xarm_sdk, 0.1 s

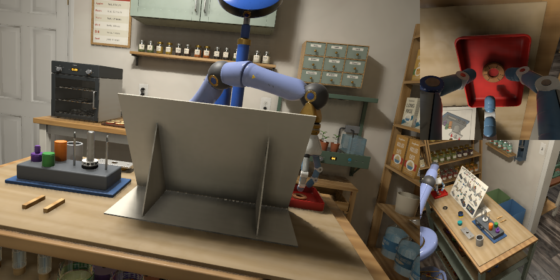R 285 525 60, 0 0 -100, 22 98 0, 49, tips 0 -31 146, 29 17 146, -28 16 146. Base. Camera 1144 658 313, -87 -45 -18, -47 88 11
arm.set_servo_cartesian([285.0, 524.5, 59.8, 179.9, 0.2, 167.2])
arm.set_gripper_position(294)
arm.move_thumb(0.0, -31.5, 146.2)
arm.move_index(29.1, 16.6, 146.2)
arm.move_middle(-28.4, 16.3, 146.4)
base.move(0.0, 0.0, 0.0)

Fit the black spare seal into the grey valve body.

arm.set_servo_cartesian([291.4, 492.4, 71.5, 180.1, 0.2, 167.2])
arm.set_gripper_position(298)
arm.move_thumb(0.0, -33.1, 146.2)
arm.move_index(28.3, 16.5, 146.2)
arm.move_middle(-28.0, 16.1, 146.4)
